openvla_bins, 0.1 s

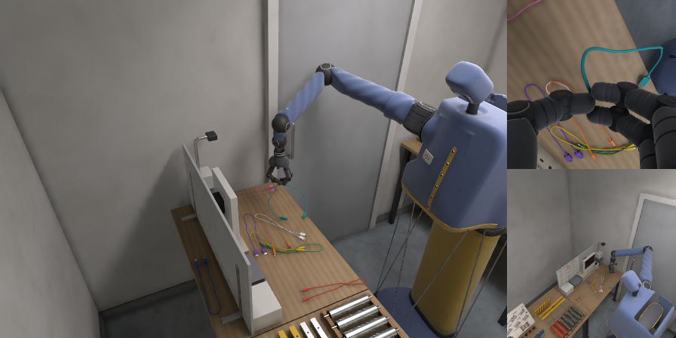R 142 76 2011, 4 84 54, 98 9 -20, 0, tips 0 -7 158, 15 9 158, -15 5 160. Base. Camera 1389, -3 -83 -56

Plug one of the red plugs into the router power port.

118 135 137 128 130 130 0 128 128 128 128 128 128 128 128 128 128 128 128
